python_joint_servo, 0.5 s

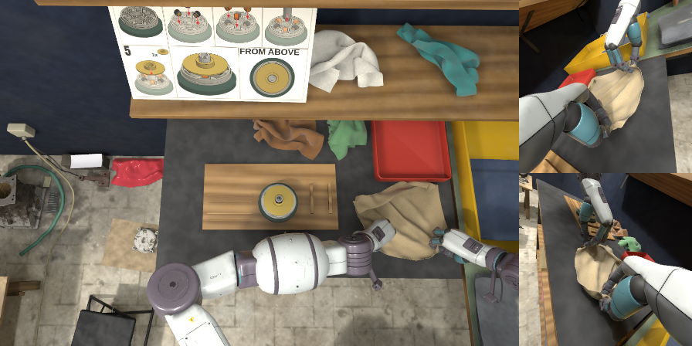R joints 70 57 -58 116 67 -55 -3, 634 -157 45, 1 2 -100, 58 81 2, 0, tips 22 54 150, 31 71 154, 6 68 152. L joints 92 50 -88 121 44 -52 41, 623 57 43, 2 -2 -100, -76 65 -3, 0, tips 22 -56 150, 30 -68 153, 6 -68 152. Torso joints 451. Base. Camera 458 383 1209, 25 5 -97, 19 -98 0
right.servo_j([1.216, 0.988, -1.004, 2.025, 1.174, -0.951, -0.054])
right.gripper.move(0.000)
right.move_thumb(0.022, 0.054, 0.150)
right.move_index(0.031, 0.071, 0.154)
right.move_middle(0.006, 0.068, 0.152)
left.servo_j([1.608, 0.881, -1.531, 2.115, 0.774, -0.910, 0.712])
left.gripper.move(0.000)
left.move_thumb(0.022, -0.056, 0.150)
left.move_index(0.030, -0.068, 0.153)
left.move_middle(0.006, -0.068, 0.152)
torso.move(0.451)
base.move(0.000, 0.000, 0.000)

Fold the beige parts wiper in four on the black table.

right.servo_j([1.270, 0.984, -0.992, 2.055, 1.226, -1.054, -0.014])
right.move_thumb(0.024, 0.065, 0.146)
right.move_index(0.030, 0.061, 0.149)
right.move_middle(0.006, 0.067, 0.152)
left.servo_j([1.661, 0.893, -1.510, 2.191, 0.835, -1.033, 0.819])
left.move_thumb(0.024, -0.066, 0.146)
left.move_index(0.029, -0.059, 0.149)
left.move_middle(0.006, -0.066, 0.151)
torso.move(0.450)
